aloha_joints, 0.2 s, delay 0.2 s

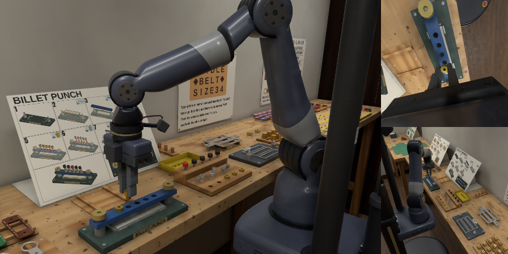R joints -58 30 83 0 67 -32, 298 387 94, 0 0 -100, -100 -1 0, 16. Torso joints 451. Base. Camera -239 779 413, 65 -72 -26, -74 -68 3
[-1.019, 0.521, 1.453, -0.003, 1.163, -0.557, 0.15, 0.451, 0.000, 0.000, 0.000]

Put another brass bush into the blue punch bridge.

[-1.020, 0.534, 1.469, -0.003, 1.134, -0.556, 0.00, 0.451, 0.000, 0.000, 0.000]
